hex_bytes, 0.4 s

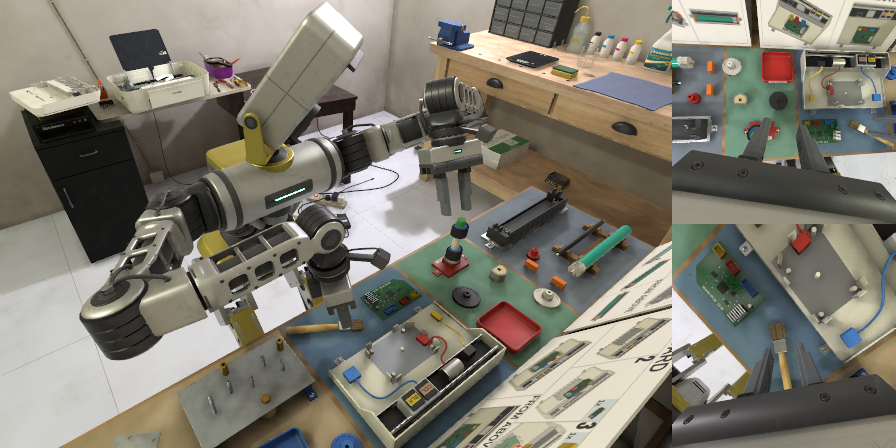R 22 598 493, 20 98 4, 18 0 -98, 31. L 237 465 646, 18 88 -43, -92 0 -39, 36. Base. Camera 1503, 1 62 78, 100 -1 0

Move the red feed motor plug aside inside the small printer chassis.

B889D986F84670F59CB89800800800800800800AC2800800800
